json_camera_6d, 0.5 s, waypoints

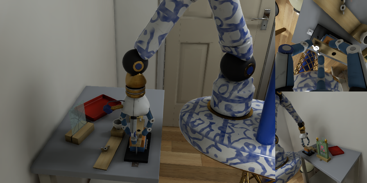R -7 140 854, 0 89 45, 14 -45 88, 46, tips 0 -32 147, 26 15 146, -26 15 146. Base. Camera 608, 0 -89 -46
{"arm": {"position": [-0.007, 0.140, 0.854], "rotation": [-0.991, -0.062, 0.120, 0.135, -0.449, 0.883], "gripper": 0.046, "thumb": [0.000, -0.032, 0.147], "index": [0.026, 0.015, 0.146], "middle": [-0.026, 0.015, 0.146]}, "base": [0.000, 0.000, 0.000]}

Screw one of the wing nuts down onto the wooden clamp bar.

{"arm": {"position": [-0.020, 0.126, 0.882], "rotation": [-0.968, 0.115, -0.225, -0.252, -0.445, 0.859], "gripper": 0.044, "thumb": [0.000, -0.029, 0.147], "index": [0.026, 0.015, 0.146], "middle": [-0.027, 0.015, 0.147]}, "base": [0.000, 0.000, 0.000]}
